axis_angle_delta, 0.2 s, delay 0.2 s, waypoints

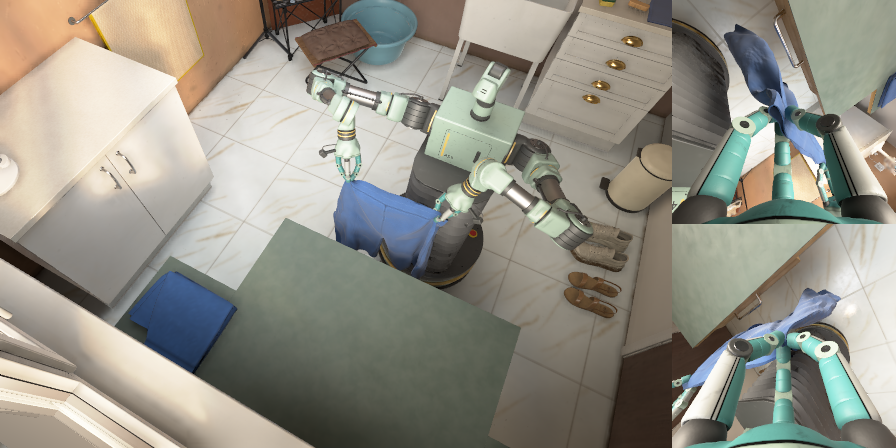R 399 -317 1005, 35 25 -90, -83 -37 -43, 2, tips 0 -7 147, 5 8 147, -10 5 147. L 401 16 1006, 28 -34 -90, 96 4 28, 0, tips 0 9 148, 6 -6 149, -4 -6 148. Base. Camera 1174 40 2183, -44 -23 -87, -47 88 0

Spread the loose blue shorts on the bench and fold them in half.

right position: 1.5 0.0 -1.7; rotation: 0.88 -0.48 -0.02 0.4; gripper: 4.1; thumb: 0.0 2.9 -2.2; index: -3.3 -2.4 -3.4; middle: 3.6 -2.0 -3.2
left position: 1.5 0.1 -1.7; rotation: -0.69 -0.71 0.16 0.2; gripper: 4.7; thumb: 0.0 -3.3 -2.3; index: -3.8 2.4 -3.8; middle: 3.4 2.3 -3.6
base: 0.0 0.0 0.0
